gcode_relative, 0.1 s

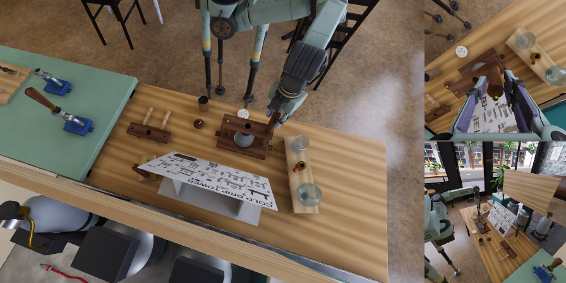R 593 286 252, 0 0 -100, 51 86 0, 35. Base. Camera 968 213 843, -36 -15 -92, -32 95 -3

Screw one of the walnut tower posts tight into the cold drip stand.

G91 G1 X0.0 Y0.0 Z0.0 A0.0 B0.0 C0.2 S13.2
